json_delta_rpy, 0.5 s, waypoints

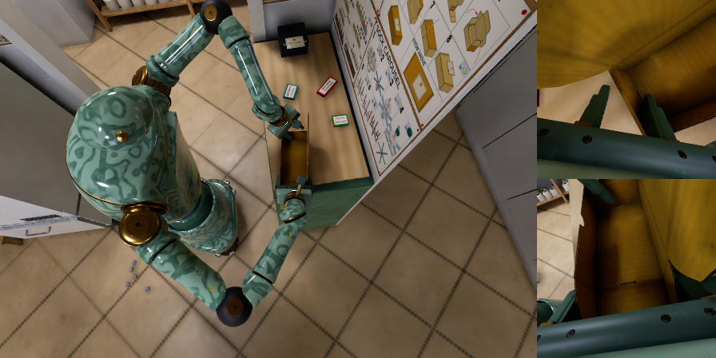R 537 -81 28, 12 80 -59, 99 -16 -1, 98. L 573 94 56, 47 0 -88, -74 -55 -39, 46. Base. Camera 469 -402 911, -2 35 -93, 99 -12 -7

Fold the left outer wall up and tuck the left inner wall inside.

{"right": {"position": {"x": -0.4, "y": -1.0, "z": -0.2}, "rotation": {"roll": 0.0, "pitch": 0.1, "yaw": 0.4}, "grip": 0.84}, "left": {"position": {"x": -5.2, "y": -9.4, "z": 14.0}, "rotation": {"roll": 13.9, "pitch": -1.7, "yaw": -14.4}, "grip": 0.39}, "base": {"forward": 0.1, "left": 0.2, "turn_left": 0.0}}
